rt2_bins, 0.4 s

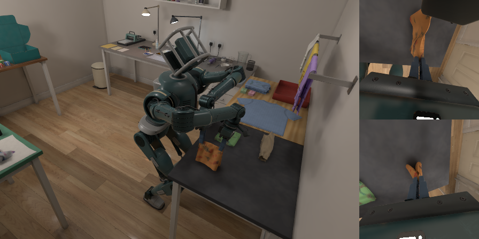R 406 -185 897, -9 -25 -97, -1 -97 25, 4. L 298 -186 896, 12 -24 -96, -1 -97 24, 5. Base. Camera 579 -985 1592, -38 73 -57, 86 50 6

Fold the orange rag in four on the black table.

0 128 151 117 113 128 128 255 127 150 117 112 129 129 255 128 128 128
